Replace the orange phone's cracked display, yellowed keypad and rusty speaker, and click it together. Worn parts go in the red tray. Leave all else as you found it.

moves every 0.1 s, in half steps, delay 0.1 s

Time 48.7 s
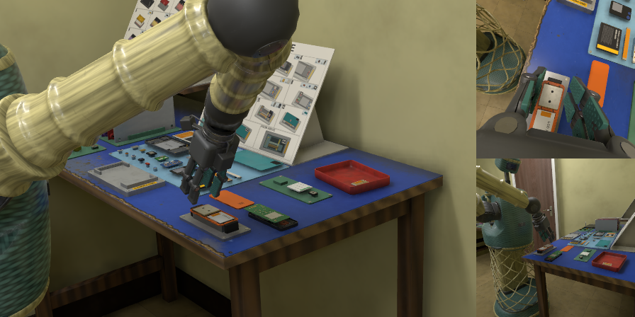C518 R473641629470587540581500559042e502534500

R500514500
R499526501
R499526501500502500500
R500520500
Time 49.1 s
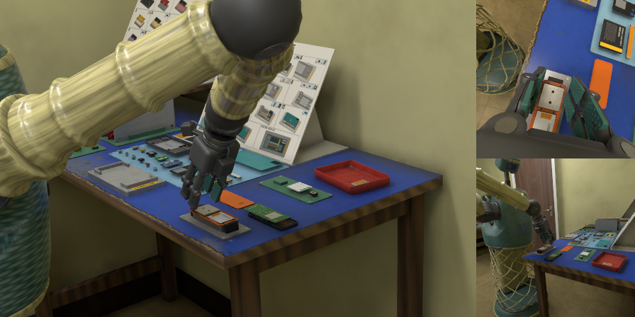C518 R473645629470586541581500559042e504536502

hold
hold
hold
R500500503500500500497
hold
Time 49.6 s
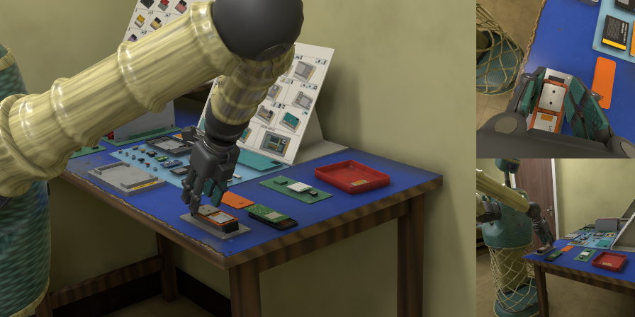C518 R473647629471587541581500559042e504536503

hold
R500500500500500500494
hold
hold
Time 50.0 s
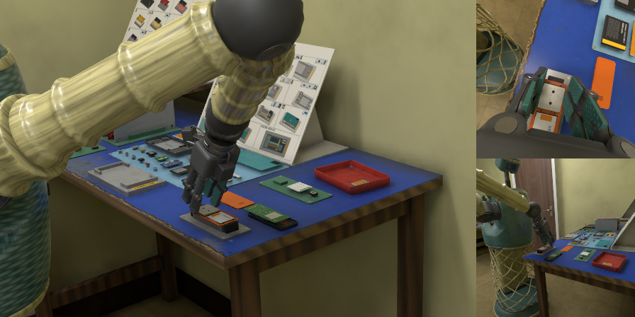C518 R473647629471587541581500559038e504536503

hold
R499496501
R499486501
R509482487
R528486460
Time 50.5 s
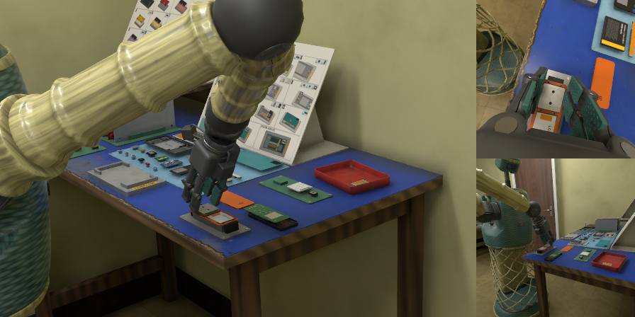C518 R473645629471587541581500559038e503536500

R538496448e488524430
R534508453e490522445
R521514473
R508516491
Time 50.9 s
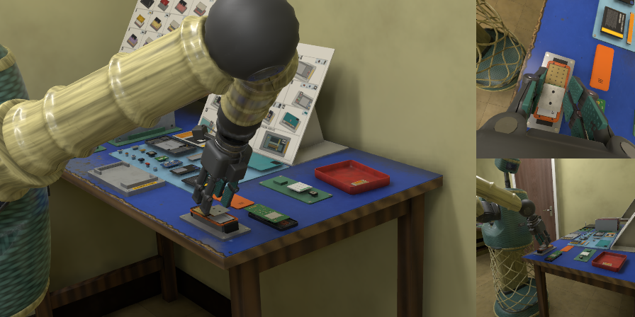C518 R480645619470586541581500558038e501541488

R501512499
R500506500
hold
hold
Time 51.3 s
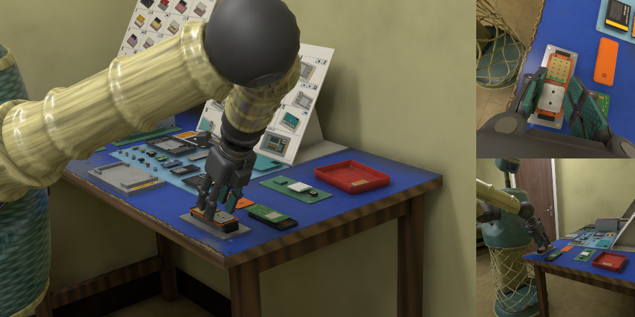C518 R481646619471587541581500559038e502541488

hold
R500500500500500500510
R499498501500500500504
R499498501
R499494501
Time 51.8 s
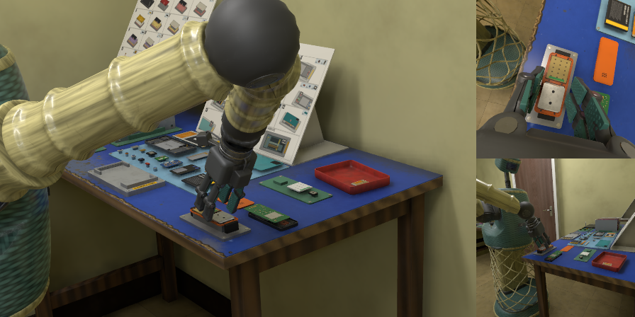C518 R481646619471587541581500559048e502541488

R500490500
R500492500
hold
R499500501500500500479
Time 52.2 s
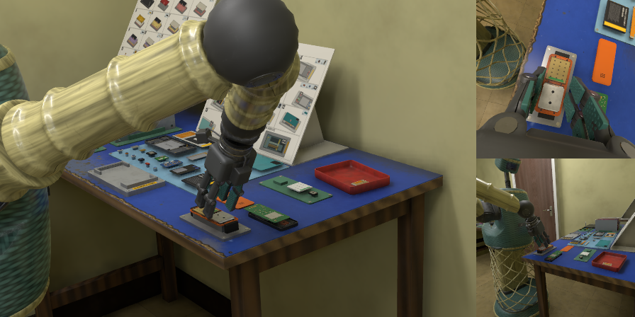C518 R481645619471587541581500559042e501541488

hold
hold
hold
R500502500
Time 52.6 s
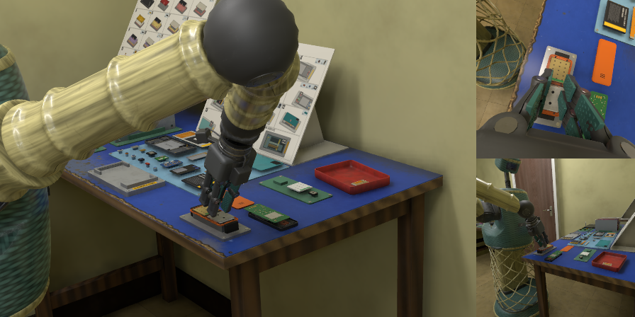C518 R481645619471587541581500559021e501541488

R500510500
R500516500
R500512500
hold
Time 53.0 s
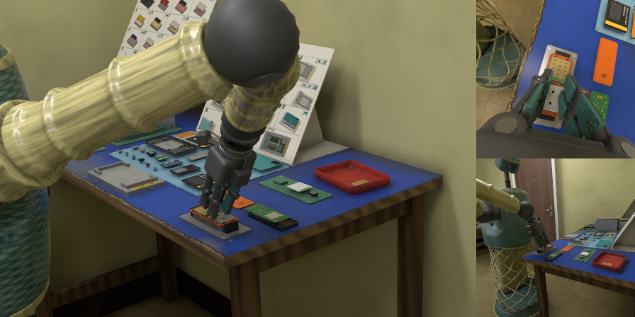C518 R481646619471586541581500559021e502541488

hold
R500498500500500500508
R499486501
R495478506
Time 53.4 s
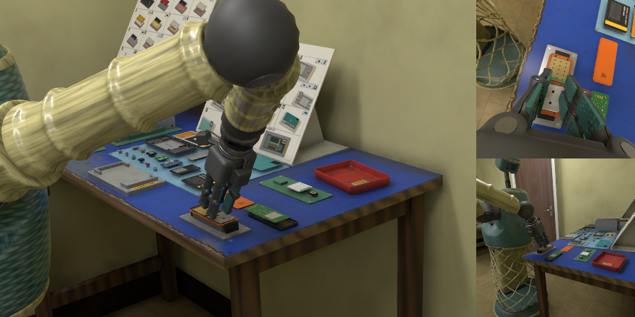C518 R481645619471586541581500559029e501541488

R489476512
R476482532
R464490549500498500511
R466496547e508472563
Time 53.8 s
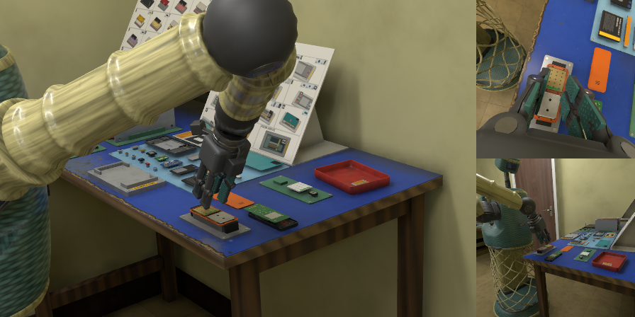C518 R478641623471586541581500559033e501538491

R476498532e502478545
R488498513e501490520
R497500503e500500506
Re500502500
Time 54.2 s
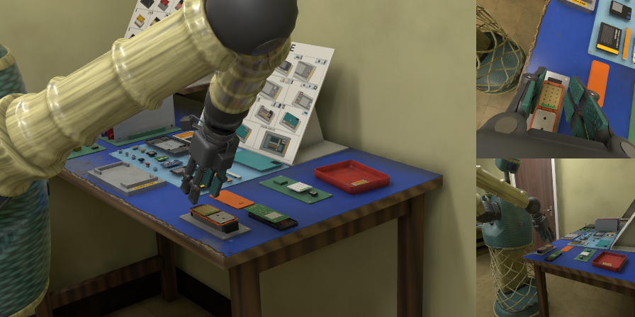C518 R473641629471587540581500559040e502534501

R499500501
hold
hold
R500514500
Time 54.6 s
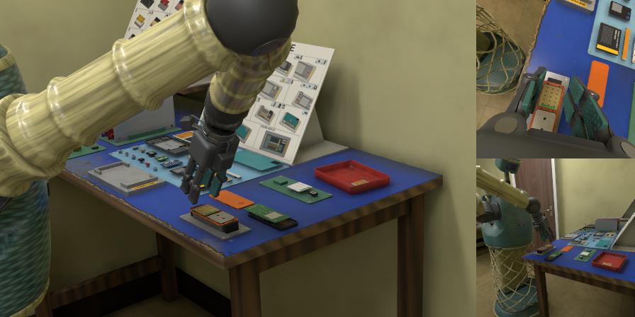C518 R473641629470586541581500559040e502534501

R500528500
R500530500
R500524500
hold
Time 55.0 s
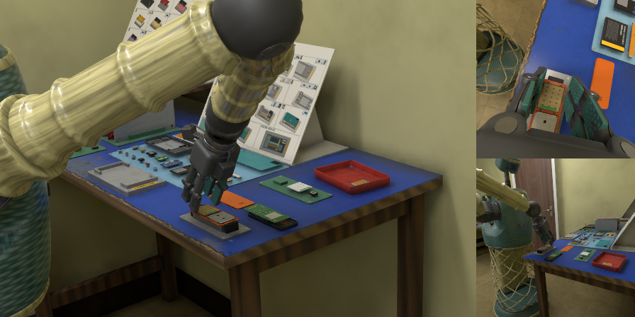C518 R473647629470586541581500559040e504536503

R499504501
hold
hold
R500502500500502500490
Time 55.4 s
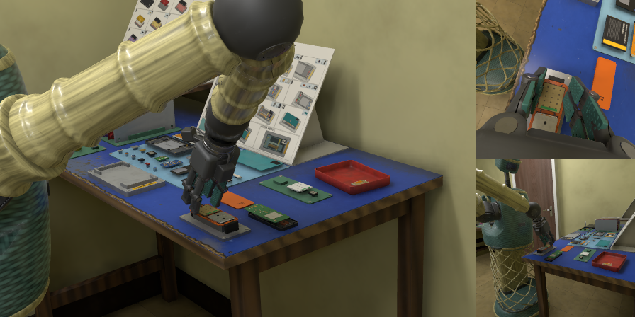C518 R473647629470587540581500559040e504536503

R500502500500502500490
hold
R499502501500500500495
R499500501
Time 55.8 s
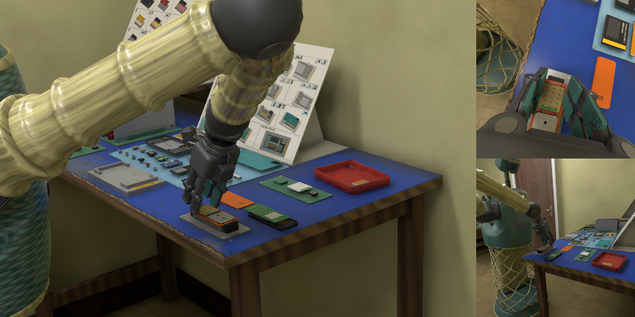C518 R473647629471587541581500559037e504536503

R499490501
R503478503
R524470516
R548478530
